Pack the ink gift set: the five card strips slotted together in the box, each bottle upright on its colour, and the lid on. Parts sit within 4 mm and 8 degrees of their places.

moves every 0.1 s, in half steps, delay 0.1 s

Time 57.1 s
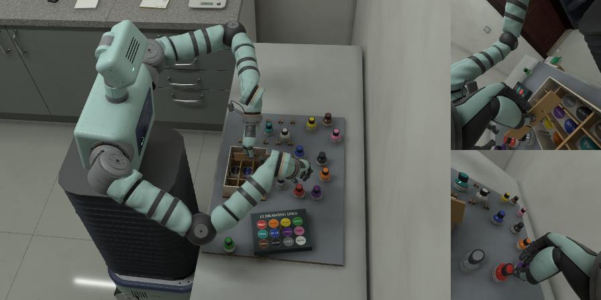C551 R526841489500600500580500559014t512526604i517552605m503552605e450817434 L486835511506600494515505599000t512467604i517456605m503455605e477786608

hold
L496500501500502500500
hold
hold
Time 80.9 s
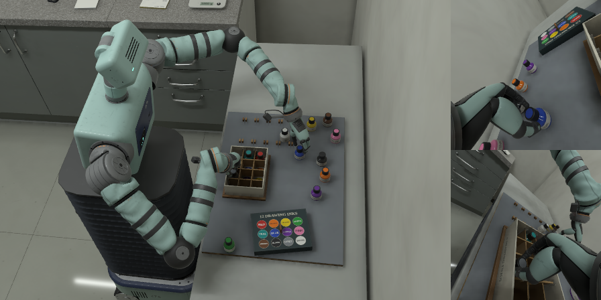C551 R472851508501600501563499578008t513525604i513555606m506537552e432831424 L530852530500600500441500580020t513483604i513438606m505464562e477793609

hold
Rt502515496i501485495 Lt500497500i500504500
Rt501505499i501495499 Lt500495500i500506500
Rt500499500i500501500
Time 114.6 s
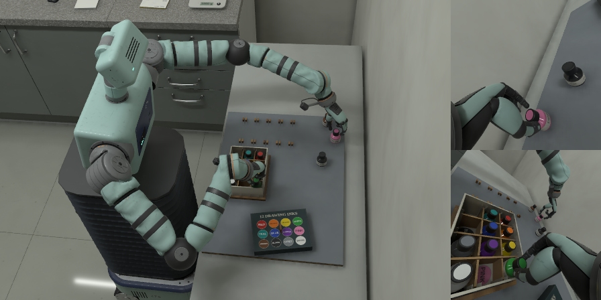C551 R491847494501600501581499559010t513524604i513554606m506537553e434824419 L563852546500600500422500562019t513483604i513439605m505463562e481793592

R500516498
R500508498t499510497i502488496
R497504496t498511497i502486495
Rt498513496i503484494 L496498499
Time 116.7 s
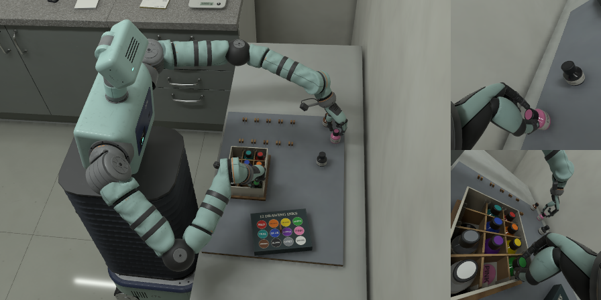C551 R491851494501600501581498559009t513525604i514556605m506537553e433826419 L563852546500600500422500562012t513478604i513443605m505463562e481794592

Rt499496500i500503500 Li500504500
Rt499495500 Lt500500499i500501500
Rt499494500i500504500 Lt500493498i501508498m500500499
Lt501486495i502515495m500500497
Rt499493501i500505500 Lt502482494i503518493
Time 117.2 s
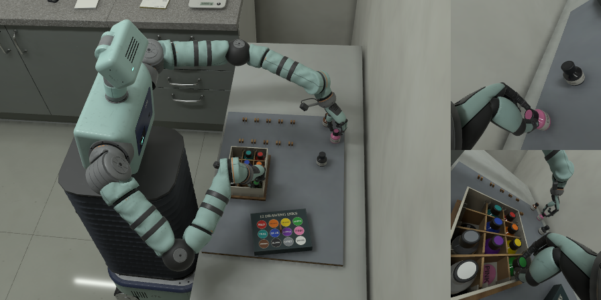C551 R491851494501600501581499559010t514524603i514556605m506537553e433826420 L563852546500600500422500562010t513477604i513444605m505463562e481794592

R500494498t499493501 L496494499i503516494m500500497
R499486496t499492501i500505501 Li503517494m500500497
R499466492t498492501i500505501 L496486501t501488497i501511497
R499442484t498497501i499502500m499499509 L496474501t501493499i500506499m500500497
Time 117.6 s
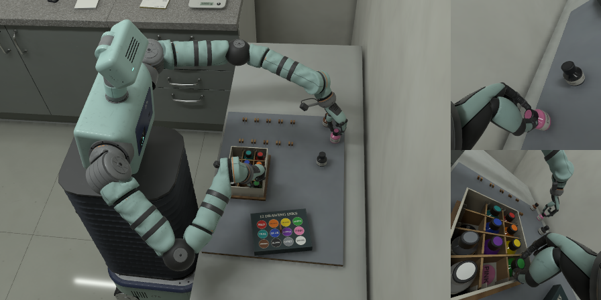C551 R491850494501600501581499559013t514522604i514558605m506537553e433825419 L563852546500600500422500562008t513475604i514446605m505463559e481793592

R504440461t498507499i499493498m500499508 L489456494
R508458434t501517497i501486497m500500504 L478438487i500507498m500500498
R511476415t502520494i502482495m500500498 L458436478t501492498i501509497m500500498
R511490407t500498501i500502501m500500502e457488460 L440446467t501490497i501511497m500500498
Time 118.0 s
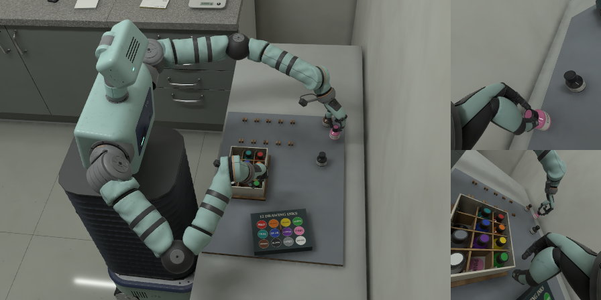C551 R493839485501600501581499559009t513524604i513555604m506536560e433817413 L561843544500600500422500562009t513475604i513445605m505463555e481788596

R511496405t499489503i498510503m500500502e458492466 L427462459t501488496i501512496
R511498403498500502500m500500502e461488470 L418476455t502486496i502514496m500499498
R513498403i499506501m500500502 L413486451t501485495i502515495m500499499
R513498405t500497500 L411492450t502483494i503517494
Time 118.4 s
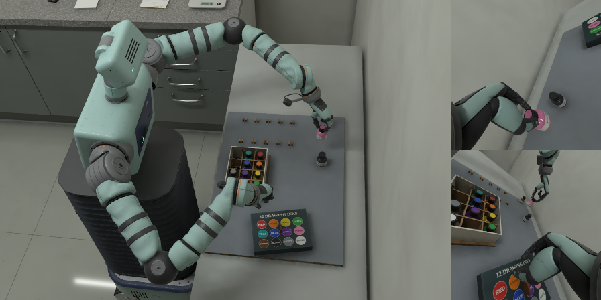C551 R496838464500600501581499559011t513523604i513557605m506536561e423814404 L547835536501600500422501562008t513475604i513446605m505463553e479778604

R513498405 L411496450
R513498405 L411498448t502482494i503518494e502482488
R513498405 L411500450500502502500e503482481
R513496405 L411498450
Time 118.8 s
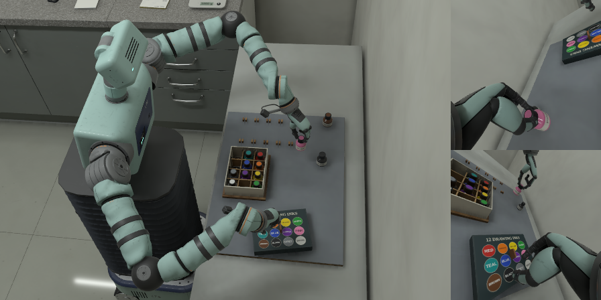C551 R499839442500600501581499559015t513520605i513559605m506536562e416811399 L527834524501600500422500562008t513474604i513446605m505462553e478773604

R509496419 L411496450
R507498440 L411498450
R504498465498500500500 L411498452
R500496488 L411496452
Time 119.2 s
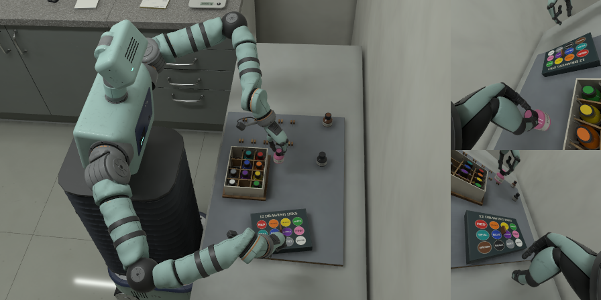C551 R502839424500600501580499559015t513520604i513559605m506536562e414809398 L508835512500600500422500563008t513475604i513446605m505462553e479770598

L411498452
L411498452
L422496458
L442496469
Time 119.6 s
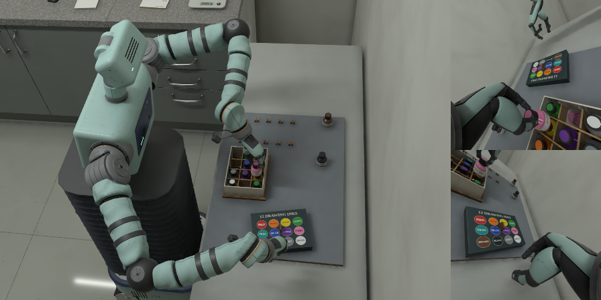C551 R502839422500600500580500559015t513520604i513559605m506536562e414808398 L491835502500600500422500563008t513475604i513446605m505462553e481768586

L465498481
hold
L496496503t501488497i502512496
Lt501493499i501508498
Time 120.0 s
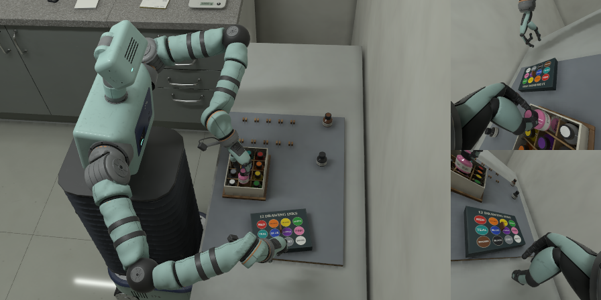C551 R502839422500600500581500559015t513520604i513559605m506536562e414808398 L480835495500600500422500563008t513475604i513446605m505462553e481767579

Lt501493498
Lt501492498
hold
hold
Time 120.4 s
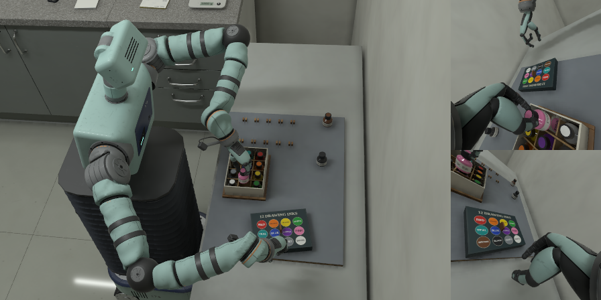C551 R502839422500600500581500559015t513520604i513559605m506536562e414808398 L480835495500600500422500563009t513476604i513446605m505462553e481767579

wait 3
R499496504 L501498504
hold
hold
L498498502
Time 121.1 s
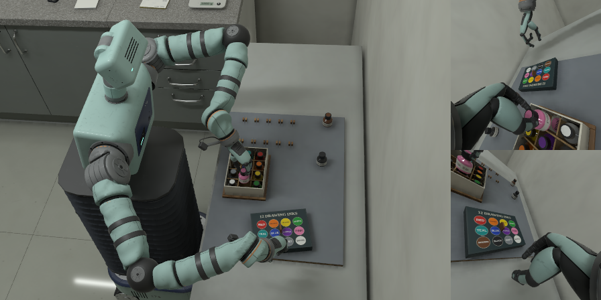C551 R502839422500600500581500559015t513520604i513559605m506536562e414808398 L481835496500600500422500563009t513476604i513446605m505462553e481767580

L496508501498500498500
L494518499
L496524499e502516489
L498526500500500498500
